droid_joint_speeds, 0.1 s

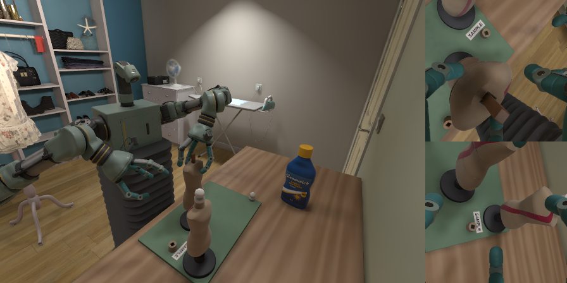R joints 76 60 -48 120 -113 84 -122, 509 -193 267, 47 58 -66, 86 -46 21, 103, tips 0 -74 147, 60 35 147, -31 18 147. L joints 113 18 -96 80 -78 83 -59, 530 -45 285, -1 -48 -88, -9 -87 48, 77, tips 0 45 147, 43 -25 147, -39 -22 147. Torso joints 453. Base. Camera 990 -461 647, -60 69 -40, 75 66 3

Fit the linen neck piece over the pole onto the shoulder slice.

[-0.12, -0.01, -0.04, 0.02, -0.10, -0.13, 0.00, 0.29, 0.000, 0.090, 0.001, -0.037, -0.020, 0.000, 0.016, -0.012, 0.002, 0.05, 0.03, 0.01, -0.02, 0.02, 0.07, -0.05, 0.47, 0.000, 0.000, 0.000, 0.000, 0.000, 0.000, 0.000, 0.000, 0.000, 0.000, 0.000, 0.000, 0.00]
